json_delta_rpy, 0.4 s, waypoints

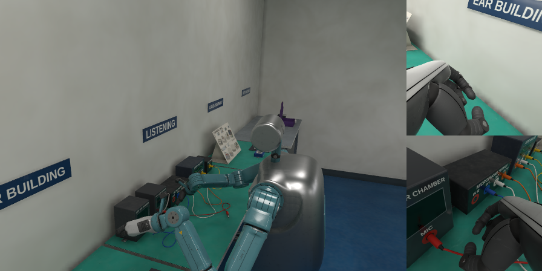R 598 -156 911, 45 30 -84, 30 -94 -17, 8, tips 18 31 107, 19 63 108, 6 44 73. L 525 381 1091, 72 -42 -54, -50 -86 0, 7, tips 17 -31 106, 18 -63 108, 6 -44 74. Base. Camera -82 1181 1710, 35 -90 -26, -93 -37 1

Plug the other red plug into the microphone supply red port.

{"right": {"position": {"x": -42.4, "y": -39.6, "z": 16.0}, "rotation": {"roll": 13.7, "pitch": 0.2, "yaw": 28.6}, "grip": 0.09, "thumb": {"thumb_x": -0.2, "thumb_y": -0.2, "thumb_z": 0.0}, "index": {"index_x": -1.3, "index_y": 0.2, "index_z": 0.3}, "middle": {"middle_x": 0.0, "middle_y": 0.2, "middle_z": 1.3}}, "left": {"position": {"x": -0.1, "y": 0.0, "z": 0.0}, "rotation": {"roll": 0.1, "pitch": 0.0, "yaw": 0.1}, "grip": 0.08, "thumb": {"thumb_x": -0.1, "thumb_y": -0.4, "thumb_z": 0.1}, "index": {"index_x": -0.6, "index_y": 0.5, "index_z": 0.3}, "middle": {"middle_x": 0.0, "middle_y": -0.1, "middle_z": 0.2}}, "base": {"forward": 0.1, "left": 0.0, "turn_left": 0.0}}
